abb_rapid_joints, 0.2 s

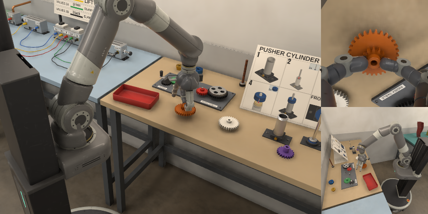R joints -2 24 -5 107 -13 58 -82, 572 -24 51, 0 0 -100, 47 88 0, 17, tips 0 -22 157, 30 102 173, 0 18 160, -30 100 174. Torso joints 680. Base. Camera -278 -891 863, 52 64 -56, 78 -62 2
MoveAbsJ [-1.5,23.5,-5.0,107.4,-13.0,57.5,-82.1], vmax, fine, tool0;
g_MoveTo 17.4;
Set_thumb [0.0,-22.3,157.4];
Set_index [30.3,102.0,173.2];
Set_middle [0.0,18.3,159.6];
Set_ring [-30.3,99.9,174.1];
Set_torso [680.1];
Set_base [0.0,0.0,0.0];

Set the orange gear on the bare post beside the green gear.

MoveAbsJ [-1.6,21.2,-5.1,105.8,-14.8,62.4,-83.3], vmax, fine, tool0;
g_MoveTo 2.4;
Set_thumb [0.0,-19.1,156.0];
Set_index [30.3,98.7,174.6];
Set_middle [0.0,13.4,157.0];
Set_ring [-30.3,96.5,175.9];
